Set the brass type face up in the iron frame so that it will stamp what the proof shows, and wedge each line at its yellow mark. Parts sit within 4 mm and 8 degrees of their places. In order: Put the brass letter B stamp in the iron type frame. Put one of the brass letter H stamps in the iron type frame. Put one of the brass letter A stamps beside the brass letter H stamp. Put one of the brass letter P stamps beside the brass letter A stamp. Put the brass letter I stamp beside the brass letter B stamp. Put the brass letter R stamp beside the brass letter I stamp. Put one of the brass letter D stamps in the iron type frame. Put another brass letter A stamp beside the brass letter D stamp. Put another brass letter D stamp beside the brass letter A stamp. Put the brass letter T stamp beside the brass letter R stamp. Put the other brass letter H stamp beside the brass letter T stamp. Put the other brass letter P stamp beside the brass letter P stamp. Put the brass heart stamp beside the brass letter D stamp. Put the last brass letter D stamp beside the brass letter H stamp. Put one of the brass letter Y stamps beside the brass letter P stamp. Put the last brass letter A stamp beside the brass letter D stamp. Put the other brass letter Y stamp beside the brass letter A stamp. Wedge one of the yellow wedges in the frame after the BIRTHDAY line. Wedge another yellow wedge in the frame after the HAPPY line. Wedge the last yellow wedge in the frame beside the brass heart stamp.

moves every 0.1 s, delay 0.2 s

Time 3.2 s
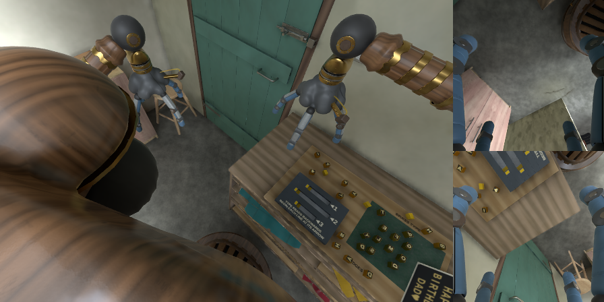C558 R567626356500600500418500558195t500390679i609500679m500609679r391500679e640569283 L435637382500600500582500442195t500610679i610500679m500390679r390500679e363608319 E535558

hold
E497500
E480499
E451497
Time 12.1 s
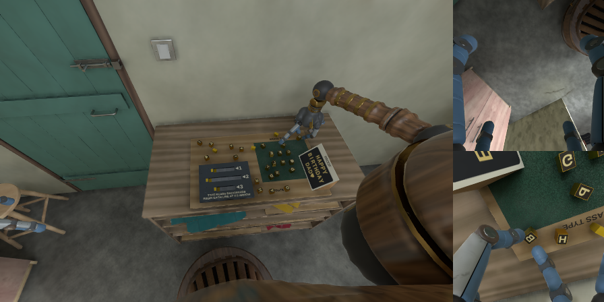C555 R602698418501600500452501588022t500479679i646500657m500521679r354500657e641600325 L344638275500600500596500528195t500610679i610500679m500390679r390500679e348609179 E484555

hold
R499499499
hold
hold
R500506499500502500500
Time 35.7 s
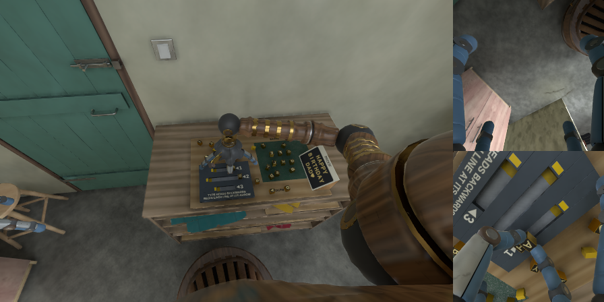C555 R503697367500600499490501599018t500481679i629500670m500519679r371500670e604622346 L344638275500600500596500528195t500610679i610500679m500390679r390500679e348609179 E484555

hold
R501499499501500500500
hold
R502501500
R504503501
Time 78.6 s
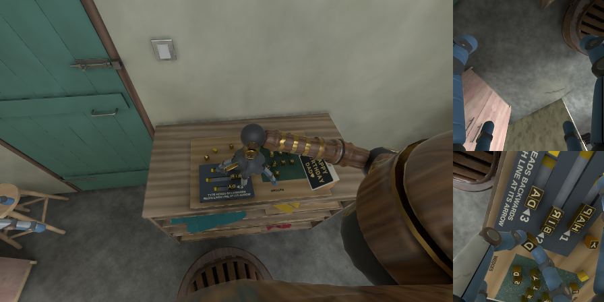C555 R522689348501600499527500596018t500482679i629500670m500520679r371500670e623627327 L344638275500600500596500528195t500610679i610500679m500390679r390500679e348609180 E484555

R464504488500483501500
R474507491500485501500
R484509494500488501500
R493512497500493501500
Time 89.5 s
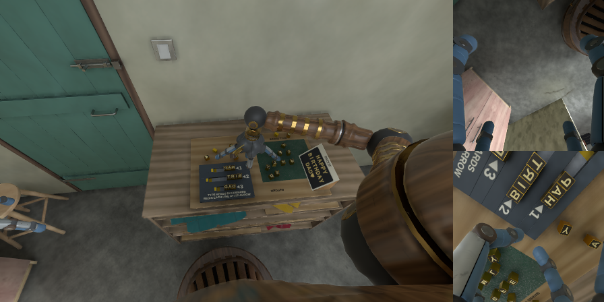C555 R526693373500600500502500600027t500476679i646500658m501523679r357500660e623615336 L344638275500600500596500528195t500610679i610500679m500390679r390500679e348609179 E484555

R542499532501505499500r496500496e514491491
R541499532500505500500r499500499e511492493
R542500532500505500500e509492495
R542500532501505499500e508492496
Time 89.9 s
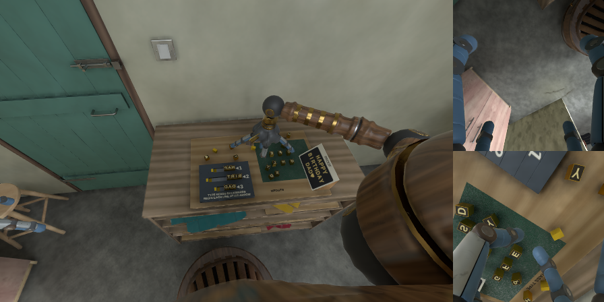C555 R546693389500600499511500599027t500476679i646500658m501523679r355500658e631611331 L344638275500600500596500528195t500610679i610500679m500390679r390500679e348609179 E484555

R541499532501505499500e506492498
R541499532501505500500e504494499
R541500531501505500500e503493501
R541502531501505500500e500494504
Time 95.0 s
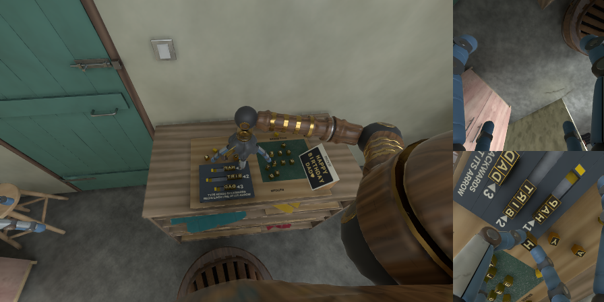C555 R515689367501600500499500600017t500481680i630500670m500519680r370500670e616615342 L344638275500600500596500528195t500610679i610500679m500390679r390500679e348609179 E484555

R474506479500496501500
R484509486500496501500
R494513493
R499515497
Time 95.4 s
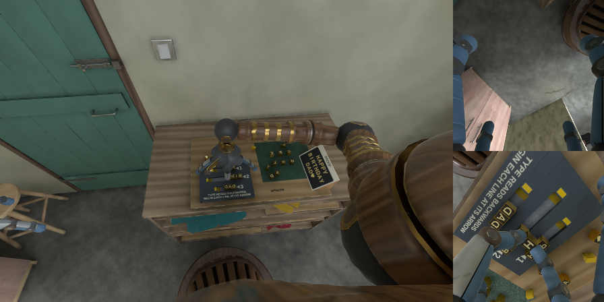C555 R499692356501600500492500600017t500481680i630500670m500519680r370500670e603620348 L344638275500600500596500528195t500610679i610500679m500390679r390500679e349609179 E484555

R501510499
hold
hold
hold
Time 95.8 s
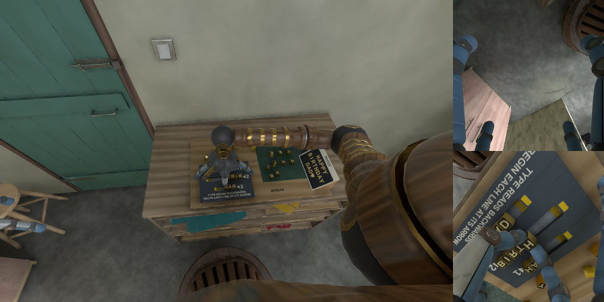C555 R497697354500600500490500599017t500481680i630500670m500519680r370500670e601623347 L344638275500600500596500528195t500610679i610500679m500390679r390500679e348609179 E484555

hold
R502499500
R503499500
hold
hold
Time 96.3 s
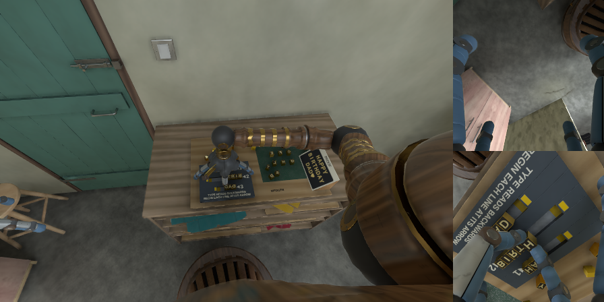C555 R497697354500600500490500599017t500481680i630500670m500519680r370500670e601623347 L344638275500600500596500528195t500610679i610500679m500390679r390500679e349609179 E484555

hold
R502501500
R504504501
R504505500500499500500
R503506499
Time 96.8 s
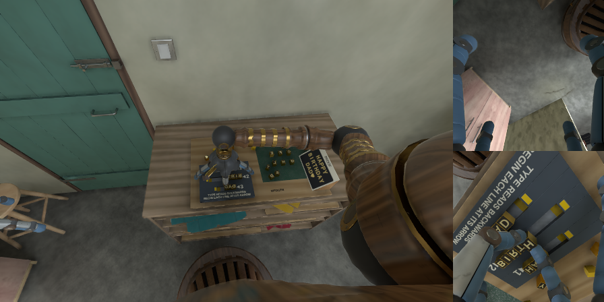C555 R498698354500600500490500599017t500481680i630500670m500519680r370500670e602623346 L344638275500600500596500528195t500610679i610500679m500390679r390500679e349609179 E484555

R502505500
R502503500
hold
hold
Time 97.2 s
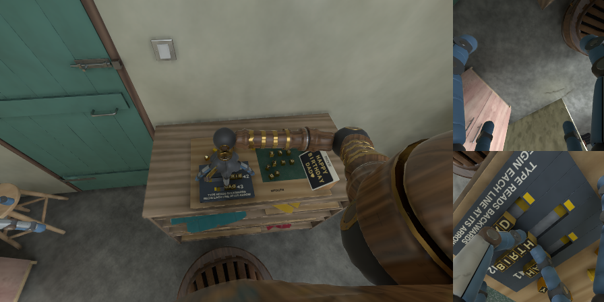C555 R499700354500600500489500599017t500481680i630500670m500519680r370500670e602624346 L344638275500600500596500528195t500610679i610500679m500390679r390500679e348609179 E484555

R502499499
hold
Rt500504498m500494497
R501500500t500501499m500498499
Rt500499500m500501500
Rt500499500m500501500
R501498499t500498500m500502500
R501492499t500498500m500503500
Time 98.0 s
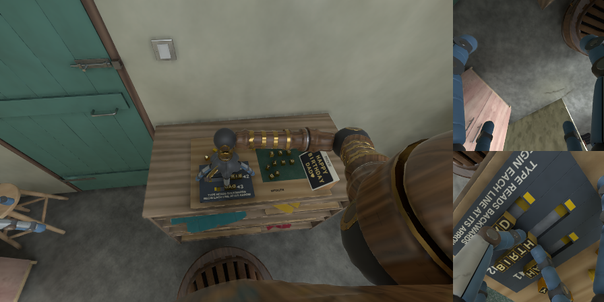C555 R499701354500600500489500599019t500480680i630500670m500519680r370500670e603624345 L344638275500600500596500528195t500610679i610500679m500390679r390500679e348609179 E484555

R502487500t500496499i503500498m500505499r497500498e501492505
R507487503500497500500t500497499i509500494m500503499r491500493
R514488508500493500500t500499499i512500492r488500491
R525490514500490500500i511500492r488500491
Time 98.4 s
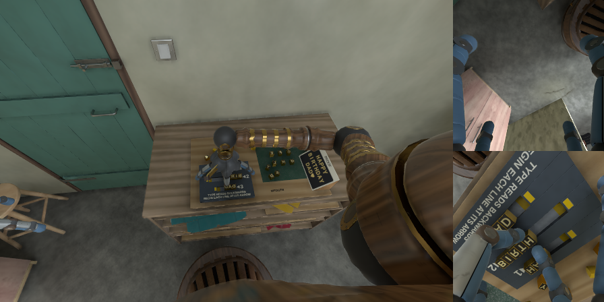C555 R499698354500600500489500599023t500478680i630500670m500521680r370500670e603623346 L344638275500600500596500528195t500610679i610500679m500390679r390500679e348609179 E484555

R534492520500489500500i508500494
R540495523500488500500i504500496r495500496e531477493
R543497526500488500500i504500496m500499500e531475491
R544498527500489500500i502500498r498500498e529477489
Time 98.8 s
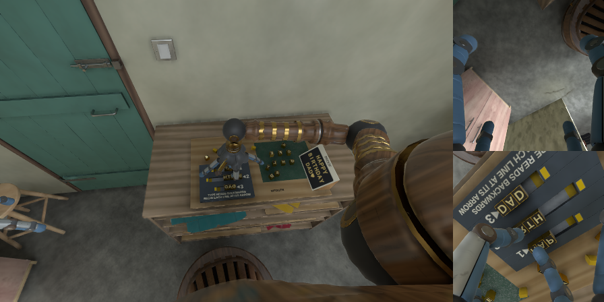C555 R509693361500600501476499597028t500476679i642500661m500524679r357500660e612615345 L344638275500600500596500528195t500610679i610500679m500390679r390500679e349609179 E484555

R544499527500489500500e525479489
R543500526500488500500e524480489
R543499526500489500500
R544499526500489500500
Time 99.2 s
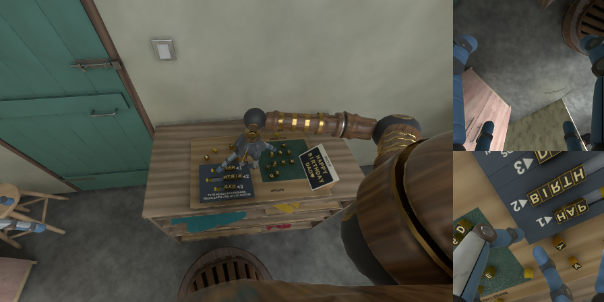C555 R527693373500600500458500591027t500477679i646500658m500523679r355500658e625605340 L344638275500600500596500528195t500610679i610500679m500390679r390500679e348609179 E484555

R544499527500488499500
R543500526500488499500e515483491
R543500526500489500500e513483492
R544501527501489500500e511487492
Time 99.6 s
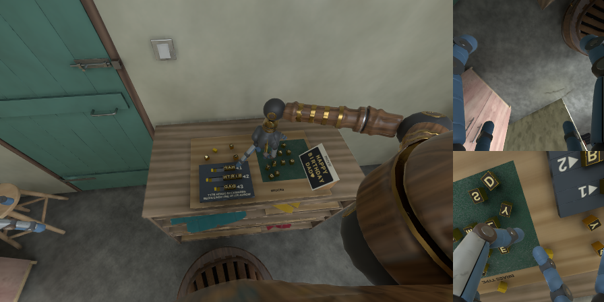C555 R544692383500600500444500583027t500477679i646500658m500523679r354500658e635597335 L344638275500600500596500528195t500610679i610500679m500390679r390500679e348609179 E484555

R543501526501489500500e509490493
R540503524500489500500e506493495
R535506522501488500500e503495498
R527509515501490499500e501500499
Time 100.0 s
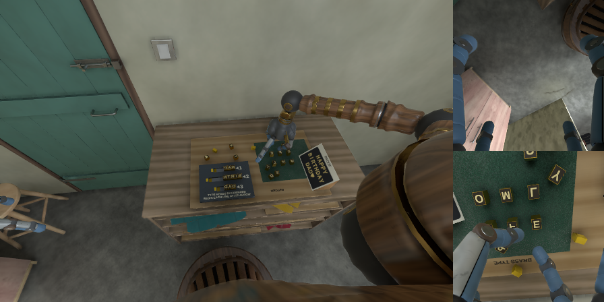C555 R565693397500600500429500570027t500477679i646500658m500523679r354500657e640591331 L344638275500600500596500528195t500610679i610500679m500390679r390500679e348609179 E484555

R518509510501492499500e499503500
R508505504
R502501500
R500500499500500500500
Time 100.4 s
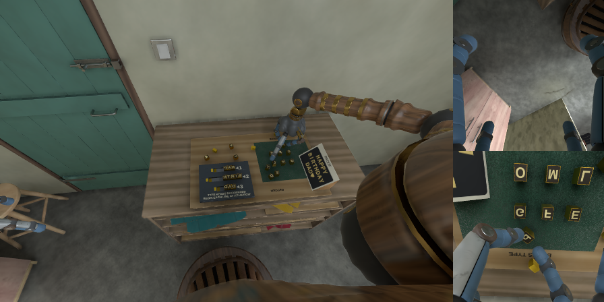C555 R577697404500600500418500558027t500477679i646500658m500523679r354500657e641590330 L344638275500600500596500528195t500610679i610500679m500390679r390500679e348609179 E484555

hold
hold
hold
hold
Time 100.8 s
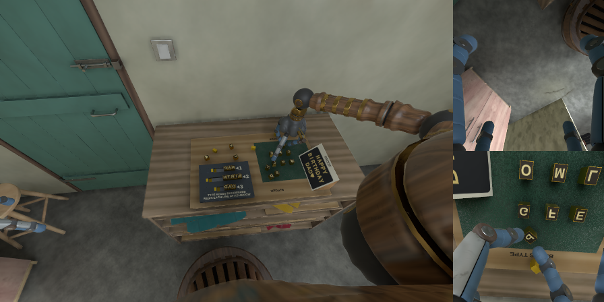C555 R578698405500600500418500557027t500477679i646500658m500523679r354500657e641591330 L344638275500600500596500528195t500610679i610500679m500390679r390500679e348609179 E484555

R500499499
R499499499
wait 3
R501506499
R501513498t500502500m500497500
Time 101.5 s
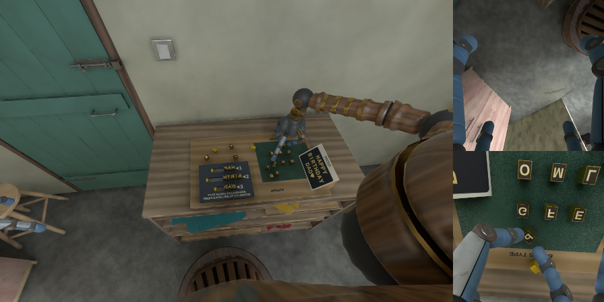C555 R577698405500600500418500557027t500477679i646500658m500523679r354500657e641591330 L344638275500600500596500528195t500610679i610500679m500390679r390500679e348609179 E484555

R500513498t500505500m500495500
R500509499m500494500
R500505499t500505500m500494499
R500501499t500501500m500497499
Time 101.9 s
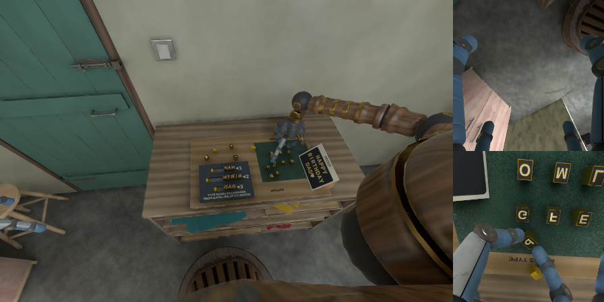C555 R577702404500600500418500557023t500478679i646500658m500521679r354500657e640594330 L344638275500600500596500528195t500610679i610500679m500390679r390500679e348609179 E484555

Rt500503498i496500503m500494496r504500503
Ri492500506r506500505
R500499499t500506498i492500506m500493497r507500506
R500495499t500506498i493500505r506500505
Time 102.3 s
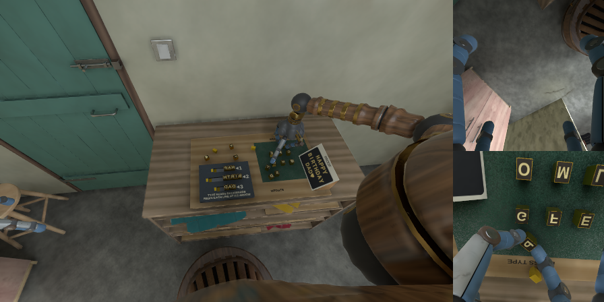C555 R577703404500600500418500557019t500480679i645500658m500519680r355500658e640594330 L344638275500600500596500528195t500610679i610500679m500390679r390500679e348609179 E484555

R500489499i495500504r507500505
R494480496501495500500i495500504r508500505e502487503
R486474493500488500500i495500504r507500505e501481506
R476475488500484500500i494500504e497482510
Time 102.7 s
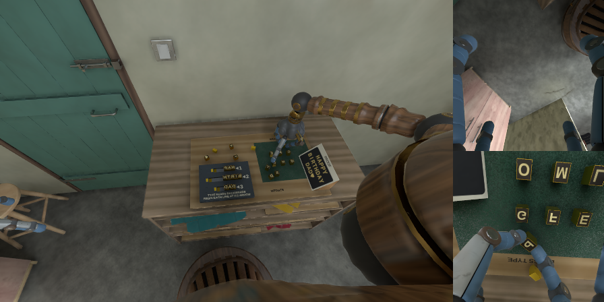C555 R577701404500600500418500557018t500481679i636500665m500519680r363500664e640593329 L344638275500600500596500528195t500610679i610500679m500390679r390500679e348609179 E484555

R466480484500482500500
R459487481500481500500r502500502
R456492480500481500500
R455496479499481500500e482499520
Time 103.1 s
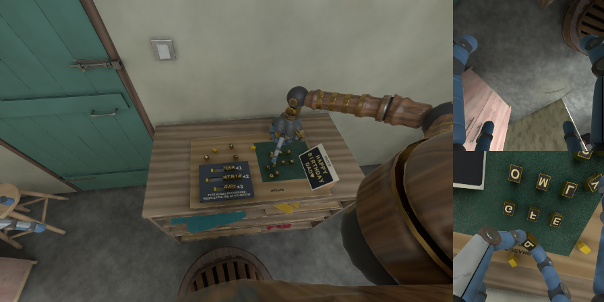C555 R567691400500600501407500537018t500481679i630500669m500519680r369500669e640586333 L344638275500600500596500528195t500610679i610500679m500390679r390500679e348609179 E484555

R455498479499482500500e479499522
R455499479500482500500e477502522
R455500479500481501500r499500499e475503522
R455500478499481501500e474502522
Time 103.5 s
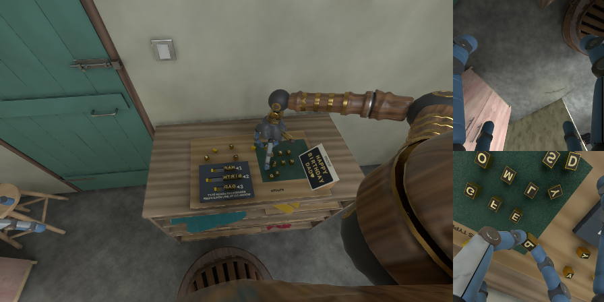C555 R547689391500600500400500509018t500481679i629500670m500519680r370500670e632585341 L344638275500600500596500528195t500610679i610500679m500390679r390500679e348609179 E484555

R456499479500481501500e471503522
R456499479500481500500r501500500e470503522
R455499479500482500500e466502523
R455500479500482501500
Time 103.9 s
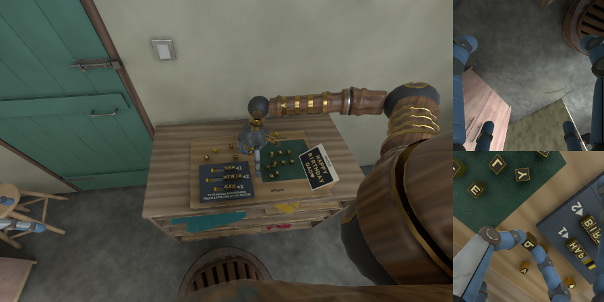C555 R527689382500600500402500480018t500481679i629500670m500519680r370500670e621586350 L344638275500600500596500528195t500610679i610500679m500390679r390500679e348609179 E484555

R456501479500481501500
R459503480500481501500
R464504483500482501500
R473506487500484500500e471502512
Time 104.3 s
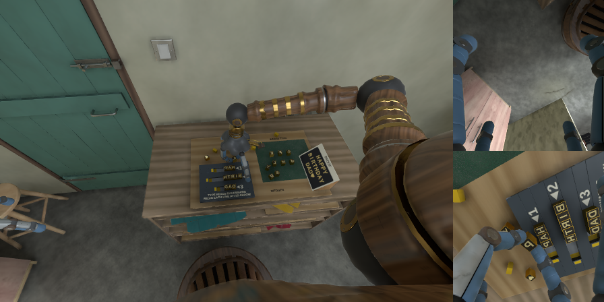C555 R507690373500600500412500452018t500481679i629500670m500519680r371500670e606588360 L344638275500600500596500528195t500610679i610500679m500390679r390500679e348609179 E484555

R483507491500484500500e478499509
R493504496500478501500e488493506
R500501498500469501500
R502499499500460501500
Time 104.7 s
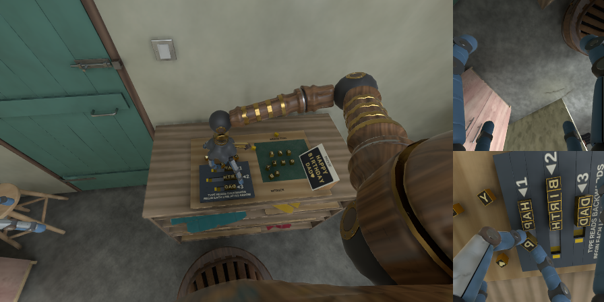C555 R494693367500600500428500431018t500481679i629500670m500519680r371500670e593589365 L344638274500600500596500528195t500610679i610500679m500390679r390500679e349609179 E484555

R502499499500455500500
R501499500500458500500
R500500500500466500500e491486505
R501507499500481500500
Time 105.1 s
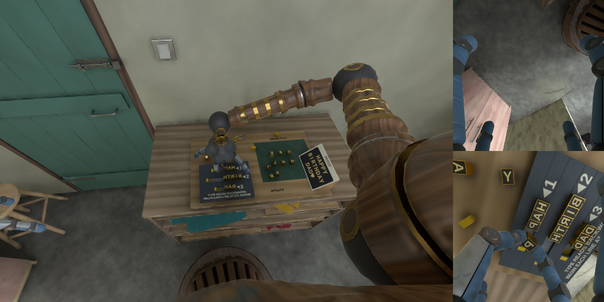C555 R494693366500600500478500403018t500481679i629500670m500519680r371500670e590582367 L344638274500600500596500528195t500610679i610500679m500390679r390500679e348609179 E484555

R501513499
R502510500
hold
hold
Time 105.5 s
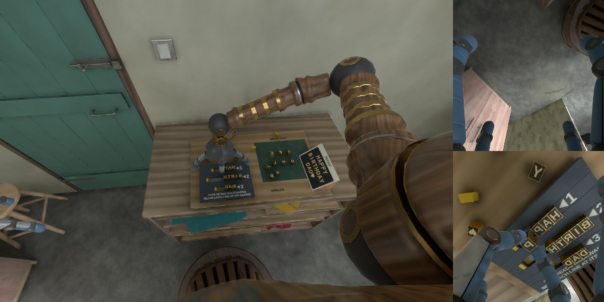C555 R494696366500600500510500401018t500481679i629500670m500519680r371500670e588580368 L344638275500600500596500528195t500610679i610500679m500390679r390500679e349609179 E484555

hold
R502501498500499500500
R503503497
R502505498
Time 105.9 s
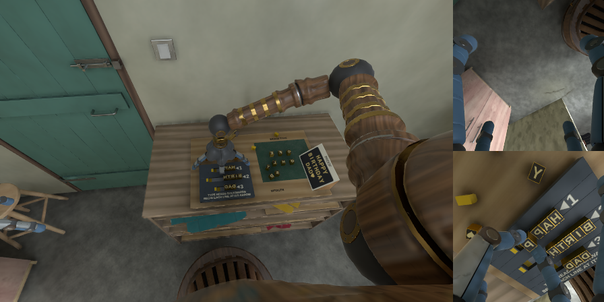C555 R494697367500600500510500400018t500481679i629500670m500519680r371500670e588581368 L344638274500600500596500528195t500610679i610500679m500390679r390500679e349609179 E484555

R502506499
R503505500
R503503500
hold
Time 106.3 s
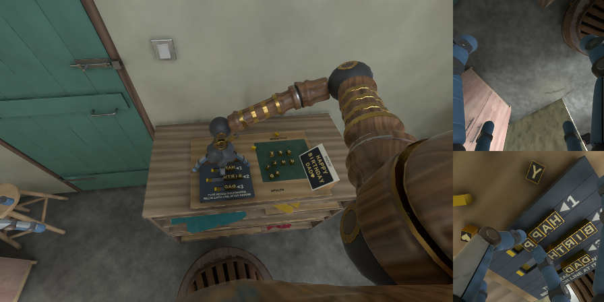C555 R495700366500600500511500401018t500481679i629500670m500519680r371500670e588583368 L344638274500600500596500528195t500610679i610500679m500390679r390500679e349609179 E484555

hold
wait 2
R502499499
hold
hold
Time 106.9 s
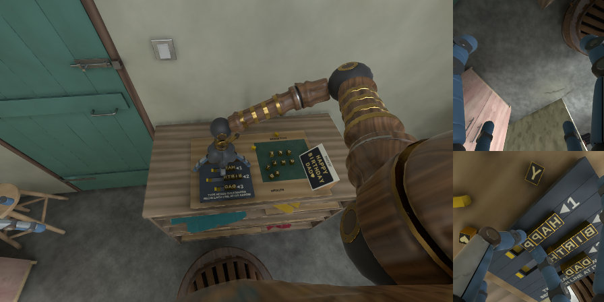C555 R495700366500600500511500401018t500481679i629500670m500519680r371500670e588583368 L344638274500600500596500528195t500610679i610500679m500390679r390500679e349609179 E484555

hold
R502500499t500502499m500496499
Rt500501500m500499500
Rt500499500m500501500
R501498500t500498500m500502500
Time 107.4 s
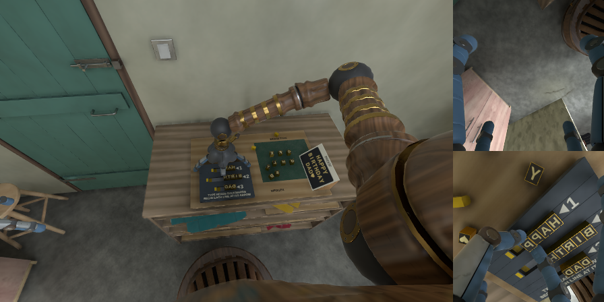C555 R495700366500600500511500401018t500481679i629500670m500519680r371500670e589583368 L344638274500600500596500528195t500610679i610500679m500390679r390500679e349609179 E484555

R501493500t500498499m500503499
R501488499500503500500t500497499m500503499
R501491499500517500500i507500496m500504499r493500496
R501497500500533500500i512500492m500502500r489500492e506512496
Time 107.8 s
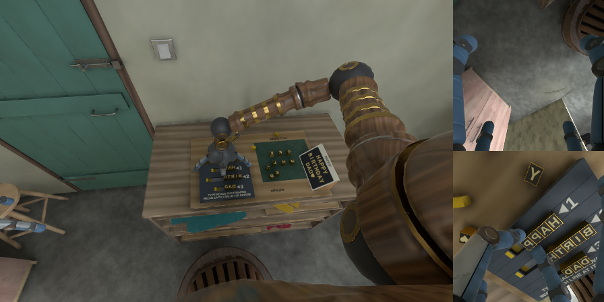C555 R495699366500600500511500401022t500479680i629500670m500521680r371500670e589582368 L344638274500600500596500528195t500610679i610500679m500390679r390500679e349609179 E484555

R502500500500540500500i513500491m500501500r487500491
R500499500500539500500i509500492r490500492
R495494504500529500500i506500495r493500494
R489489510501519500500i504500496e491501503
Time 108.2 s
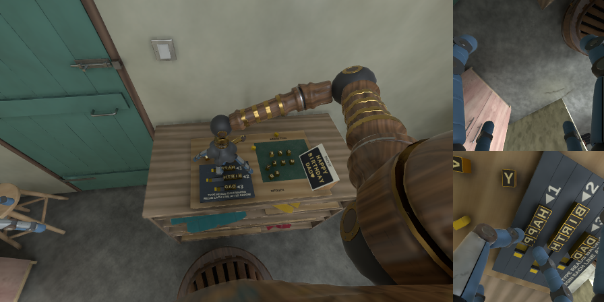C555 R495697366500600500469500405027t500477679i640500663m500524679r362500664e592586366 L344638275500600500596500528195t500610679i610500679m500390679r390500679e349609179 E484555

R480490518501516500500i503500497r497500498e481498507
R472493525500517500500i504500497
R469499528500518500500i505500496
R470504527500518500500i504500496
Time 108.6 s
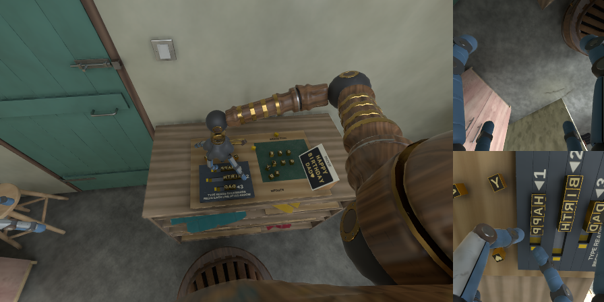C555 R491694370500600500439500421027t500477679i643500660m500524679r356500658e588589367 L344638275500600500596500528195t500610679i610500679m500390679r390500679e348609179 E484555

R478509520501516501500
R486510513501513501500
R494507506501507501500i504500497
hold
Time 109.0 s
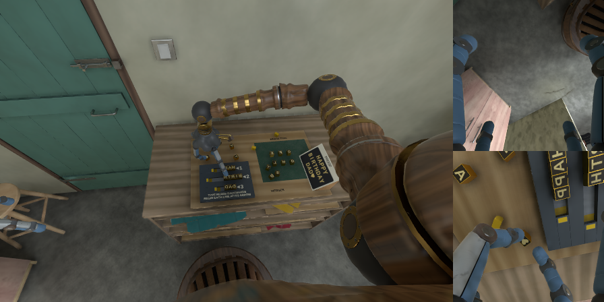C555 R477695382500600499418500443027t500477679i644500659m500524679r354500658e576594368 L344638274500600500596500528195t500610679i610500679m500390679r390500679e349609179 E484555

Ri504500497
Ri501500499
R501501499
R501506499
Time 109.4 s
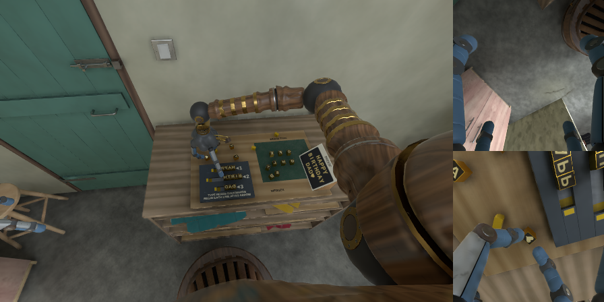C555 R475697384500600500415500448027t500477679i647500657m500524679r354500658e574596368 L344638274500600500596500528195t500610679i610500679m500390679r390500679e349609179 E484555

R500512499500499500500t500503500m500496500e493504500
R500512499t500505500m500494500
R501508499t500505500
R501504499t500505500m500494499
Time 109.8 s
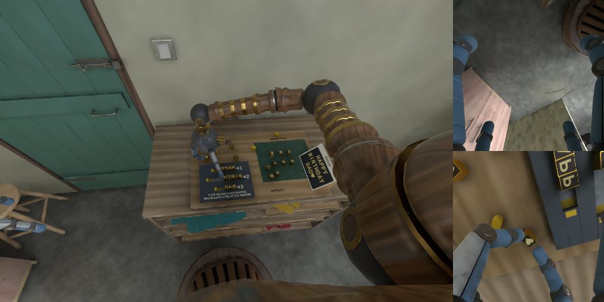C555 R475700384500600500415500448027t500477679i644500660m500524679r354500658e573597368 L344638274500600500596500528195t500610679i610500679m500390679r390500679e349609179 E484555

Rt500502499i502500498m500496498
Rt500503497i499500500m500493496r503500503
Rt500503497i497500503r506500505
Rt500505498i496500503m500492497r507500506
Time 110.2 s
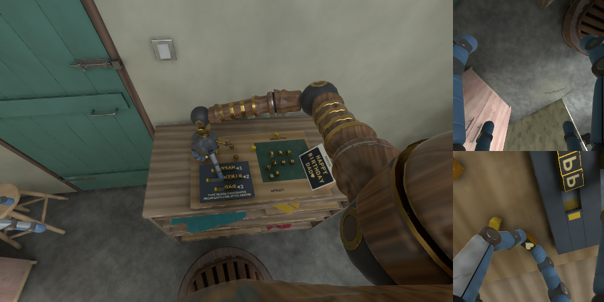C555 R475703384500600500415500447018t500481680i644500660m500519680r354500658e573598368 L344638274500600500596500528195t500610679i610500679m500390679r390500679e349609179 E484555

R501495499i498500502m500494497r506500505
R502489498500501500500r506500505
R504480493500505500500i496500503m500493497
R507474486500511500500i497500502r503500502
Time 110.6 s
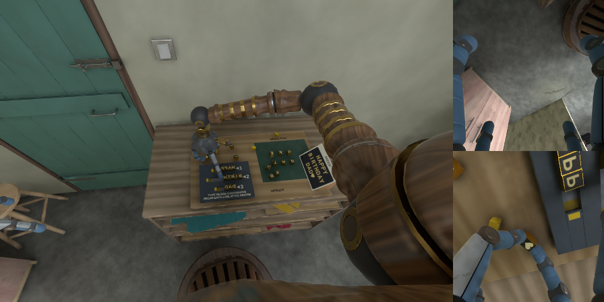C555 R475703384500600500415500447018t500481679i639500664m500518679r360500663e573598368 L344638274500600500596500528195t500610679i610500679m500390679r390500679e349609179 E484555

R512476475500516500500r501500500e515493499
R517481466500518500500i498500501r499500499e519496497
R519487459500518500500i497500502r502500501e522503494
R521492455499519500500i496500503r505500503e520508492
